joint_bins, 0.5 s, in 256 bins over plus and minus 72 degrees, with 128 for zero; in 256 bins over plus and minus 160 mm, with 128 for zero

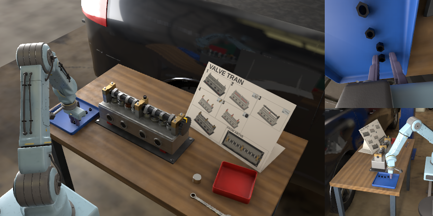R joints -42 44 -4 105 -3 35 24, 458 315 16, 0 0 -100, 0 -100 0, 22. Torso joints 493. Base. Camera -224 -666 1030, 63 44 -64, 57 -82 0

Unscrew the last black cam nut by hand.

121 118 117 126 132 144 147 78 128 128 128 128
